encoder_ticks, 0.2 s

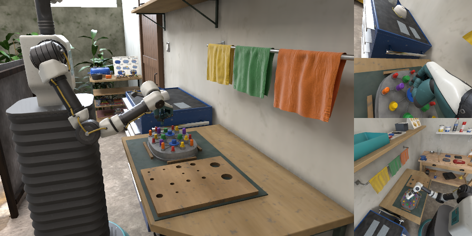R joints 17 13 100 -137 87 139, 467 -100 112, 5 5 -100, 65 76 7, 0, tips 21 44 80, 17 51 125, 6 44 75, -10 40 66, -22 39 60. Torso joints 448. Base. Camera 234 -1315 535, 24 92 -31, 97 -25 -2
2244,2196,3188,484,3035,3635,0,21,44,80,17,51,125,6,44,75,-10,40,66,-22,39,60,448,0,0,2048

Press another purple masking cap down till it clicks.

2312,2199,3086,490,3018,3600,0,21,44,81,17,48,124,6,44,75,-10,40,66,-22,39,60,448,0,0,2048
